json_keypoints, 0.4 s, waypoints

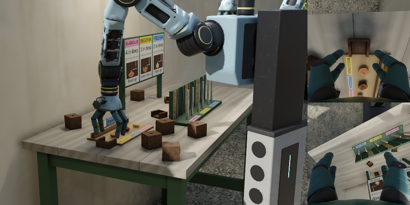R 370 -295 370, 0 0 -100, 0 100 0, 112, tips 19 -66 131, 19 66 131, -19 66 131, -19 -66 131. L 300 420 49, 0 2 -100, 93 37 1, 69, tips 19 43 131, 19 -42 131, -19 -43 131, -19 43 131. Base. Camera -871 1238 498, 73 -64 -24, -66 -75 0
{"right": {"points": [370.3, -295.5, 490.2, 370.0, -361.3, 370.1, 370.3, -229.6, 370.3], "thumb": [18.6, -65.8, 131.2], "index": [18.6, 65.7, 131.2], "middle": [-18.6, 65.7, 131.2], "ring": [-18.6, -65.7, 131.2]}, "left": {"points": [300.0, 417.3, 168.7, 341.8, 436.1, 49.2, 259.0, 403.6, 48.3], "thumb": [18.6, 42.8, 130.7], "index": [18.6, -42.3, 130.9], "middle": [-18.6, -43.3, 131.0], "ring": [-18.6, 43.2, 131.1]}, "base": [0.0, 0.0, 0.000]}

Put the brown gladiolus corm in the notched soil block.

{"right": {"points": [370.1, -295.4, 490.2, 370.0, -361.1, 370.2, 370.2, -229.4, 370.3]}, "left": {"points": [300.7, 410.7, 174.9, 333.9, 427.0, 56.3, 274.8, 401.4, 53.7], "thumb": [18.6, 29.9, 130.7], "index": [18.6, -30.3, 130.8], "middle": [-18.6, -31.2, 131.0], "ring": [-18.6, 31.2, 131.1]}}
